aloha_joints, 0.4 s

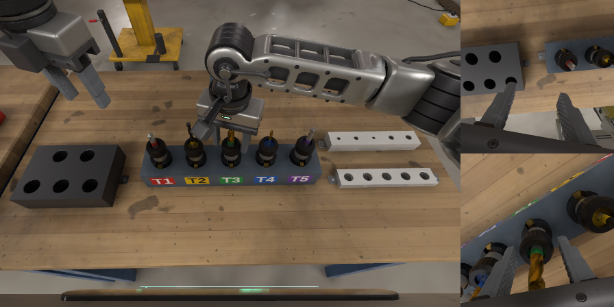R joints 69 15 -82 98 -109 96 98, 391 -2 128, 0 0 -100, 30 96 0, 52. L joints 98 59 -88 117 -82 96 -140, 387 234 267, 0 0 -100, -30 -95 0, 53. Torso joints 483. Base. Head 0 57. Camera 110 0 523, 54 0 -84, 0 -100 0
[1.717, 1.030, -1.539, 2.034, -1.432, 1.672, -2.438, 0.48, 1.210, 0.264, -1.422, 1.709, -1.910, 1.668, 1.703, 0.48, 0.483, 0.000, 0.000, 0.000, -0.002, 0.999]

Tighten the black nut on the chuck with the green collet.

[1.717, 1.031, -1.539, 2.034, -1.432, 1.672, -2.439, 0.48, 1.281, 0.274, -1.504, 1.715, -1.853, 1.600, 0.827, 0.48, 0.483, 0.000, 0.000, 0.000, -0.001, 0.997]
